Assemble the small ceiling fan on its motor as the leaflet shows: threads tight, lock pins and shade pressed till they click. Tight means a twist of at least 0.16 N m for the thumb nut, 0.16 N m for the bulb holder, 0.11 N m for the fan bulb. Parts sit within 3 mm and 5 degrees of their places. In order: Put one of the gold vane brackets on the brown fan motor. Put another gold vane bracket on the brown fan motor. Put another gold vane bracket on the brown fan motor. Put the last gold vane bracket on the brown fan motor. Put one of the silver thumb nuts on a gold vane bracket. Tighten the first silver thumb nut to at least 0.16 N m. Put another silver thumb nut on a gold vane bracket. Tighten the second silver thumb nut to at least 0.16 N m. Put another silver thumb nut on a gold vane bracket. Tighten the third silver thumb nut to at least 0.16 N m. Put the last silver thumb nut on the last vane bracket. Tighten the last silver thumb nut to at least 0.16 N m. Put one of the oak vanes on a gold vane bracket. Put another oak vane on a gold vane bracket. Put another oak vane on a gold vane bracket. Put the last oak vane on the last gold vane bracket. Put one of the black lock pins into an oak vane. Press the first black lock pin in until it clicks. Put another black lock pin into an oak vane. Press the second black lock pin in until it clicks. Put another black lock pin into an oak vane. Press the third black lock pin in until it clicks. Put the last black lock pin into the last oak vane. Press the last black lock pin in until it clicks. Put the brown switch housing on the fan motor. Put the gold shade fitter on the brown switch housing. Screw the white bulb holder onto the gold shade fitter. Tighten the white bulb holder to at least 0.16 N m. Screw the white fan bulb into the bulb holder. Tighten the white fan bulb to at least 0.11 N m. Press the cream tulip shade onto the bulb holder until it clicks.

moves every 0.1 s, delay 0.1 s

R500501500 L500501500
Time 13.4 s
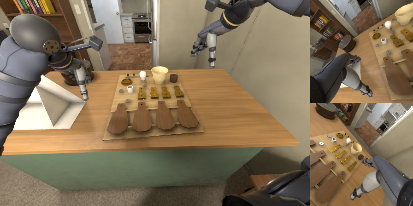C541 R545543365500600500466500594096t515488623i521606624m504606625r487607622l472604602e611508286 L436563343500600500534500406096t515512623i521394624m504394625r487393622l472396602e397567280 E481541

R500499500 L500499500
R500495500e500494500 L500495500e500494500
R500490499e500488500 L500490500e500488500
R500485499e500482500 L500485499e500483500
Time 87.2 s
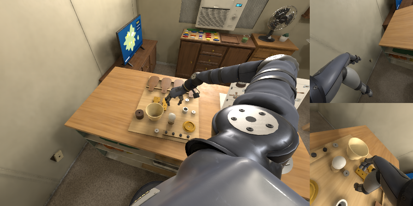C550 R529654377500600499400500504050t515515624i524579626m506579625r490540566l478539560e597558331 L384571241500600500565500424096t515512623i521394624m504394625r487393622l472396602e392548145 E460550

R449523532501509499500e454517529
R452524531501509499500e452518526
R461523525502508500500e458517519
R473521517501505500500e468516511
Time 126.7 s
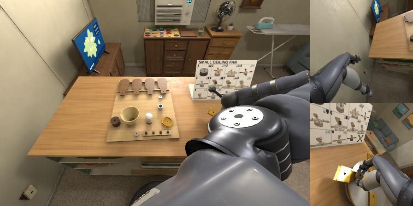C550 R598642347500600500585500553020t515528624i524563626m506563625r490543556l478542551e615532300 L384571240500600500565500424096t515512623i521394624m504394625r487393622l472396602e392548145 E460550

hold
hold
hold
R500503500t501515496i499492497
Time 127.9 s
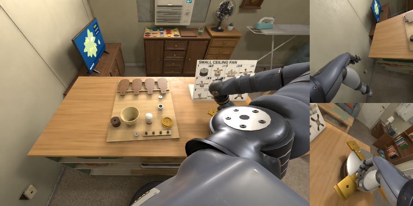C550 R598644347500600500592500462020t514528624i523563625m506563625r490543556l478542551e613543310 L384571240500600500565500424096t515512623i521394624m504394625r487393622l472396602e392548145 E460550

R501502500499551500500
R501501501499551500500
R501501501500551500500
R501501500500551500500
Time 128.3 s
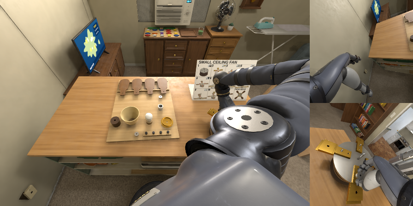C550 R598643347500600499541499409020t515528624i523563625m506563625r490543556l478542551e611547315 L384571240500600500565500424096t515512623i521394624m504394625r487393622l472396602e392548145 E460550

R501501500500551500500e504502494
R502501500500551500500
R501501500501551500500
R502501499501551500500
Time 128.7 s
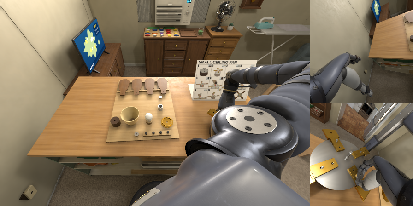C550 R598644347500600499467499406019t515529624i523563625m506563625r490543556l478542551e611548313 L384571240500600500565500424096t515512623i521394624m504394625r487393622l472396602e392548145 E460550

R502501499500551500500e511495478
R501501500500551500500
R501501500501551500500
R501501499501551500500e513492463
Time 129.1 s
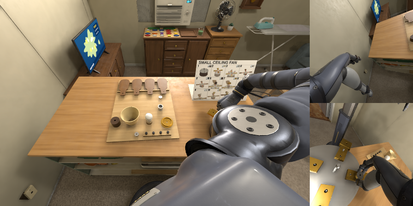C550 R598644347500600499411500454019t515529624i523563625m506563625r490543556l478542551e615546305 L384571240500600500565500424096t515512623i521394624m504394625r487393622l472396602e392548144 E460550

R501501499501551500500
R501501499501551500500
R501501499500551500500
R500501500500551500500
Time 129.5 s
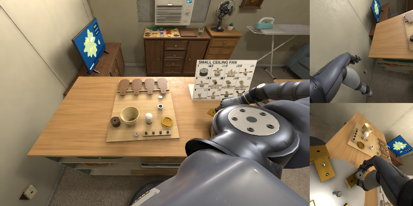C550 R598644347500600500404500527019t516529624i523563625m506563625r490543556l478542551e620541291 L384571240500600500565500424096t515512623i521394624m504394625r487393622l472396602e392548145 E460550

R500501499501548500500t502514496i499492498m500493497
R501501499501530500500t501505499i500497499m500498499
R501501499501511500500t500499500i500501500m500501500
R500501500t500498500i500502500m500502500
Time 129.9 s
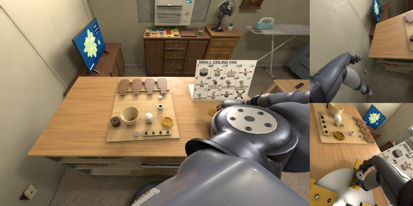C550 R598644347500600500432500573021t515528624i524564625m506563625r490543556l478542551e621536281 L384571240500600500565500424096t515512623i521394624m504394625r487393622l472396602e392548145 E460550

Rt500497500i499503500m500503500
R501501500500500500500t500496500i500504500m500504500
Rt500494500i500506500m500507500r500498504l500499504
Rt500496500r500499504l500499503
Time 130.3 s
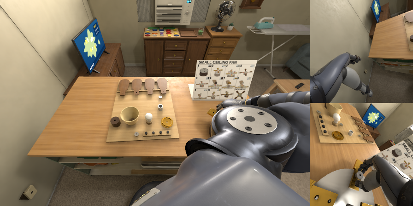C550 R598644347500600500433500574029t515524624i523568625m506567626r490543556l478542551e621536280 L384571240500600500565500424096t515512623i521394624m504394625r487393622l472396602e392548145 E460550

Rt500498500r500498507l501498506
Rl500499503
Ri500501500r500500503l500500503
Rr500500502l500500502
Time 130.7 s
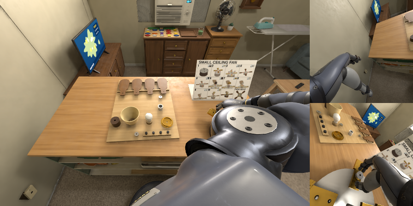C550 R598644347500600500433500574036t515521624i523572625m506572625r490541563l478540557e621536280 L384571240500600500565500424096t515512623i521394624m504394625r487393622l472396602e392548145 E460550

Rr500500502l501499502
Rl501500501
Rr500500501l500500501
R499501500500496500500l500500501
R499501500500477500500e500506509
R499501500499457500500e500514519
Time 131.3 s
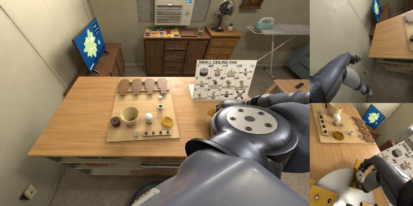C550 R598644347500600500431500572037t515521624i523572625m506572625r490541565l478539559e621536281 L384571240500600500565500424096t515512623i521394624m504394625r487393622l472396602e392548145 E460550

R500502500499447500500
R500502501500445500500
R500501501500445500500
R500501500499445499500e489511538
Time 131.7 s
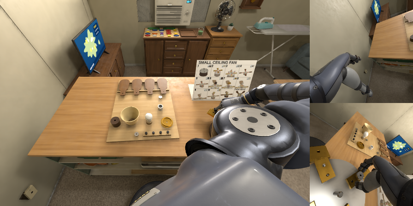C550 R598644347500600501400500509037t515521624i523572625m506572625r490541566l479539560e620543292 L384571240500600500565500424096t515512623i521394624m504394625r487393622l472396602e392548145 E460550

R499501499499445499500
R500501500500444500500
R500501500500444500500
R500501500499445499500
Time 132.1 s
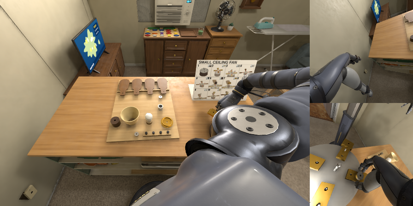C550 R598644347500600501426500433037t515521624i523572625m506572625r490541566l479539560e615546307 L384571240500600500565500424096t515512623i521394624m504394625r487393622l472396602e392548145 E460550

R500501500499445499500e492506516
R500502500500445500500
R499501500500445500500
R500501500500444499500
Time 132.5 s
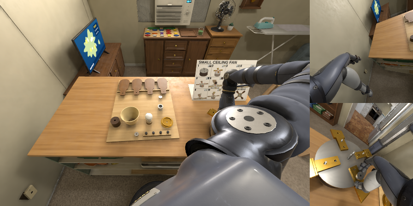C550 R598644347499600500499500400037t515521624i523572625m506572625r490541566l479539560e611548313 L384571240500600500565500424096t515512623i521394624m504394625r487393622l472396602e392548145 E460550

R499501500500444499500e501498498
R499501500500445500500
R499501501500446500500
R500501500501446500500
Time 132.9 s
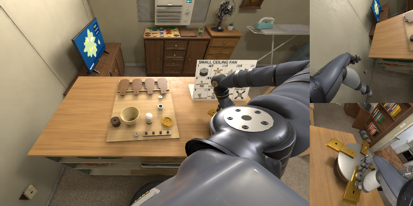C550 R598644347500600500573500432037t515521624i523572625m506572625r490541566l479539560e612546313 L384571240500600500565500424096t515512623i521394624m504394625r487393622l472396602e392548145 E460550

R500501499501445500500e508487481
R500501500500445500500
R499501500501446500500
R499501499501450500500t500504500i500496500m500495500
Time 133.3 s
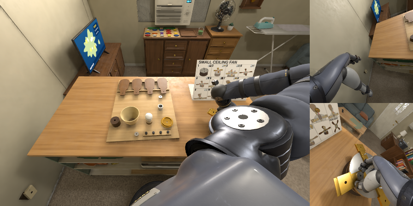C550 R598644347500600500600500508037t515521624i523572625m506572625r490541566l479539560e614540306 L384571240500600500565500424096t515512623i521394624m504394625r487393622l472396602e392548145 E460550

R499500499500468500500t500505500
Rt500505500i500496500m500495500
Rt500504500i500496500m500494500
Rt500504500i500496500m500495500
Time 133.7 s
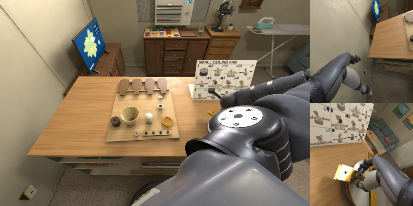C550 R598643347500600499584500554028t515525624i523569625m506567626r490541566l479539560e615533302 L384571240500600500565500424096t515512623i521394624m504394625r487393622l472396602e392548145 E460550

Rt500504500i500495500m500497500
Rt500499500i500495500m500500499
Rt500499500i500495500
Rt500505499i500499500m500496499
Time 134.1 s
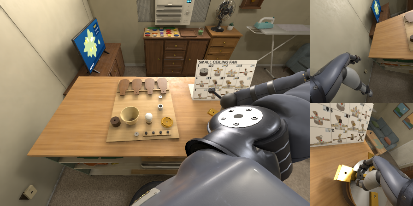C550 R598643347500600500585500553022t515527625i524564626m506565626r490541566l479539560e615533301 L384571240500600500565500424096t515512623i521394624m504394625r487393622l472396602e392548145 E460550

Rt501513497i499495498m500493498r500500498l500500498
R500502500500503500500t501516496i499494498m500492498r500500497l501500497
R500502500500522500500i499494498m500492497e500513507
R501501500500544500500t501515496i499493498r500500497l501501497
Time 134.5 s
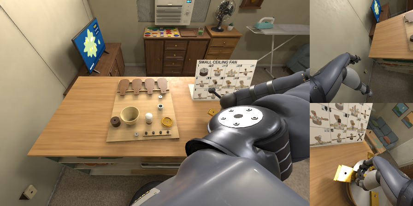C550 R598643347500600500588500548020t515528624i524563625m507564625r490541563l479539557e615533302 L384571240500600500565500424096t515512623i521394624m504394625r487393622l472396602e392548145 E460550

R501502500500554500500t501516496m499491497r500500497
R501502500500555500500t501518494i499492497m499490496l500500498
R500502500499555500500t502520494m499490496r500500497l500500498e494518517
R500502499499555500500t502521494m499489496l500500498
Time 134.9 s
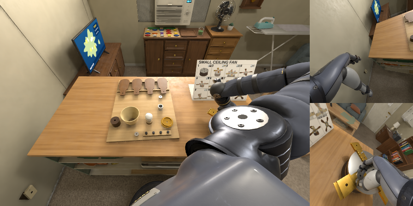C550 R598644347500600501596501472019t515529624i524562625m506563625r490541560l479540555e613542309 L384571240500600500565500424096t515512623i521394624m504394625r487393622l472396602e392548145 E460550

R500501499500555500500r500501497l500501498
R500501499500554500500l500501498
R500502499499554500500e499507503
R500502499500555501500r499501499l500501499
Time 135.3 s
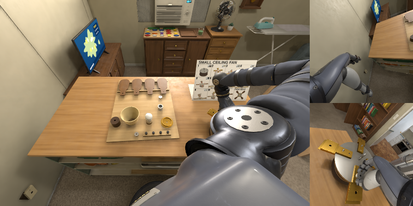C550 R598644347501600501544500410019t515529624i524562625m505563625r490541557l479541552e611547314 L384571240500600500565500424096t515512623i521394624m504394625r487393622l472396602e392548144 E460550

R500502499500555501500
R500502499500554500500
R500502499500554500500m500489495r500501499e507498488
R500501499500555501500
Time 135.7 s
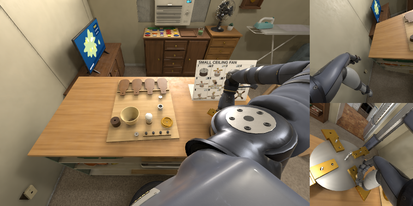C550 R598644347501600500464500407019t515529625i524562625m505563625r490542557l478542551e611548313 L384571240500600500565500424096t515512623i521394624m504394625r487393622l472396602e392548145 E460550

R500502500501555501500e512496476
R500502500501554500500
R499501500501554500500
R500502500500555501500e512490462
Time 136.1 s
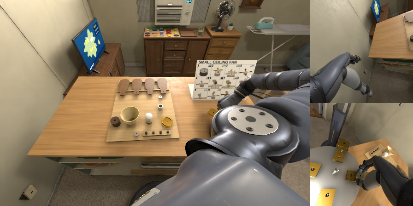C550 R598644347501600500407501463019t515529624i524562625m506563625r490543556l478542551e616545304 L384571240500600500565500424096t515512623i521394624m504394625r487393622l472396602e392548145 E460550

R500502500500555501500
R500501500501554500500e508488460
R500501500501554500500
R500502501501551500500t502515496i498494499m500491497
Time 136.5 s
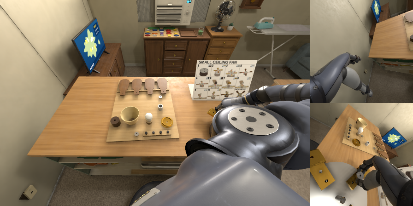C550 R598644347500600500410500543019t515529625i524562625m506563625r490543556l478542551e621540288 L384571240500600500565500424096t515512623i521394624m504394625r487393622l472396602e392548145 E460550

R500501500500532500500t501505499i499498500m500497499
R500501500500511500500t500499500i500501500m500501500
Rt500498500i501502500m500502500
Rt500497500i501503500m500503500
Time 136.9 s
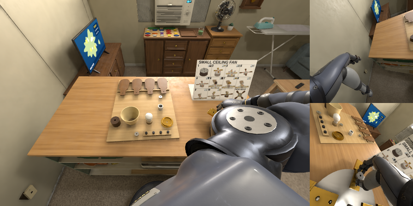C550 R598644347500600499433500574022t515527625i524563625m506565626r490543556l478542551e621536281 L384571240500600500565500424096t515512623i521394624m504394625r487393622l472396602e392548145 E460550

Rt500496500i500504500m500504500
Rt500494500i500507500m500506500r500500503l500499501
Rt500496500i499506500r500499504l501498506
Rr500498507l500499504
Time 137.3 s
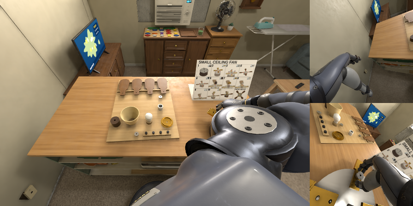C550 R598644347500600500433500574032t515522625i524569625m506570626r490542558l478541552e621536281 L384571240500600500565500424096t515512623i521394624m504394625r487393622l472396602e392548145 E460550

Rr500499504l500499503
Rr500501503l500500502
Rr500500502
Rr500500502
Rl500500502
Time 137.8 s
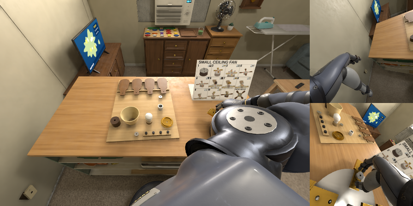C550 R598644347500600500433500574036t515521625i524572625m506572626r490541564l478540557e621536281 L384571240500600500565500424096t515512623i521394624m504394625r487393622l472396602e392548145 E460550

Rr500499501
Rr500499501
Rr500499501l501500501
R500501500500497500500
R501501501500477500500
R501502501501456500500e500515519
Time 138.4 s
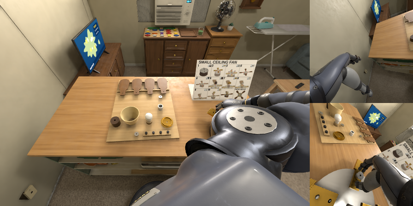C550 R598644347500600500428500570036t515521625i524572625m506572626r490540566l479540560e621536281 L384571240500600500565500424096t515512623i521394624m504394625r487393622l472396602e392548145 E460550

R501502501500447500500
R501502501500445500500e495515533
R500501500500445500500
R499501500499445500500
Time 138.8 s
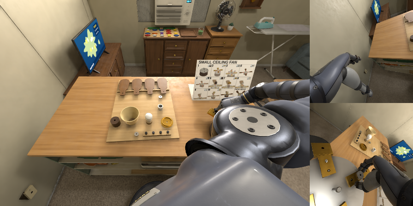C550 R598644347500600501400500498036t515521625i524572625m506572626r490540566l479540560e620543292 L384571240500600500565500424096t515512623i521394624m504394625r487393622l472396602e392548145 E460550

R499501500499445499500
R500501500500445499500e488509531
R500501500500445500500
R500501500499445500500
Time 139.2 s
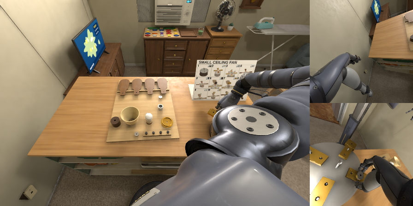C550 R598644347499600501433500426036t515521625i524572625m506572626r490540566l479540560e615547307 L384571240500600500565500424096t515512623i521394624m504394625r487393622l472396602e392548145 E460550

R500502500499445499500
R500502500500444499500e495504509
R500501500500444499500
R499500500500445499500
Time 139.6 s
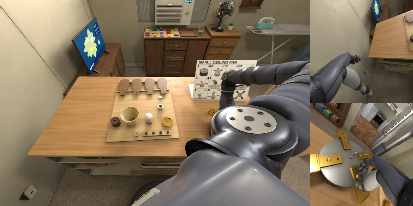C550 R599644347499600500509500400036t515521625i524572625m506572626r490540566l479540560e611548314 L384571240500600500565500424096t515512623i521394624m504394625r487393622l472396602e392548144 E460550

R499501500500445500500
R500501500500445500500
R500501500500445500500e505493490
R499501500501445500500
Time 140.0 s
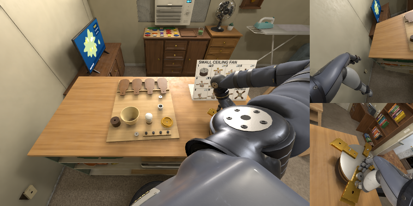C550 R599644347500600499580500440036t515521625i524572625m506572626r490540566l479540560e611546313 L384571240500600500565500424096t515512623i521394624m504394625r487393622l472396602e392548145 E460550

R499501500501446500500
R500501500500446500500e507483481
R499501500500445500500
R499501500501449500500t500506500i500496500m500495500
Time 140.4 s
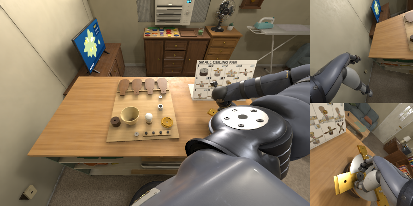C550 R599644347500600499598500517036t515521625i524572625m506572626r490540566l479540560e614541307 L384571240500600500565500424096t515512623i521394624m504394625r487393622l472396602e392548145 E460550

R499501499501468500500i500495500m500494500
Rt500506500i500495500m500494500
Rt500506500i500495500m500494500
Rt500505500i500495500m500494500
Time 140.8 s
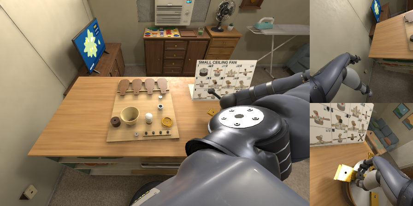C550 R598644347500600500584500554024t515527625i524567625m506566626r490540566l479540560e615534302 L384571240500600500565500424096t515512623i521394624m504394625r487393622l472396602e392548145 E460550

R501501500t500500499i500495500m500499499
Ri500495500
R500501500500500500500t501511498i499497499m500495498l500500499
R500501500t501518496i499495498m500491498r500500497l500500497
Rt501514497i499497498m500494498
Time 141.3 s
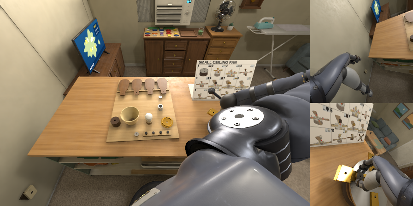C550 R598644347500600500585500553021t515527624i524563626m506564625r490540566l479540559e615534301 L384571240500600500565500424096t515512623i521394624m504394625r487393622l472396602e392548145 E460550

R500501500500504500500t501514496i499495498m500493497r500500497
R501502501500523500500t501516496i499494498m500492497r500500497l501501498e500512507
R502502501500543500500i499493498l501501498
R502501500500553500500t502518495m500491497r500500497l501501498
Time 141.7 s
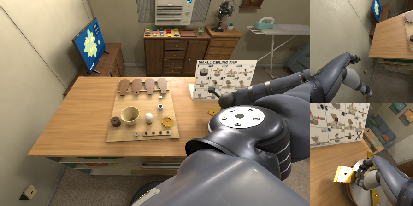C550 R598644347500600500591500541020t514529625i524563625m506564625r490540562l479540556e615536303 L384571240500600500565500424096t515512623i521394624m504394625r487393622l472396602e392548145 E460550

R501501500500556500500t503520494i499493498r500500497l500500498
R501502500499556500500t503522493i498492498m500490496l500500498e493518518
R501502500499555500500t504523493r500501498l500500498
R501501500500555500500m499489496r500501498l500501498
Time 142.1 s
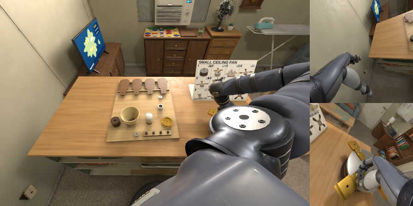C550 R598644347500600500593500462019t514529625i524562625m506563626r490540559l479541553e613544311 L384571240500600500565500424096t515512623i521394624m504394625r487393622l472396602e392548145 E460550

R501501500500556500500i498491497e496509508
R501502500500556500500
R501502499500556500500r499501499
R501502499500556500500e503502496
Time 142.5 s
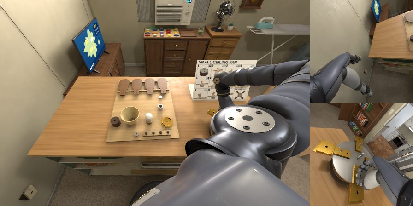C550 R598644347500600500535500406019t514530625i524563625m505563626r490541557l478542552e611548314 L384571240500600500565500424096t515512623i521394624m504394625r487393622l472396602e392548145 E460550

R501502500500555501500
R501501500500555501500r500502499l500500499
R501501500500556500500e510496481
R500502500500556500500
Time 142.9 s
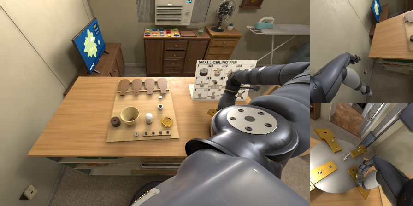C550 R598644347500600500455500411018t515530625i524563625m505563626r490542556l478542551e612548312 L384571240500600500565500424096t515512623i521394624m504394625r487393622l472396602e392548145 E460550

R500502500501555500500
R500501500501555500500e514492463
R500501500500555500500
R500502500500555501500
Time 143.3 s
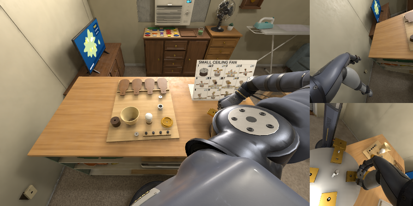C550 R598644347500600500404500473018t515530625i524563625m505563626r490543555l478542551e618545300 L384571240500600500565500424096t515512623i521394624m504394625r487393622l472396602e392548145 E460550

R500502500501555500500t501515495i499492497m501492497
R500501501501554500500t501517494i499491497e505486463
R500501501501550500500t501514496i499493498m500493497
R501501500501532500500t501505499i499498500m499497499
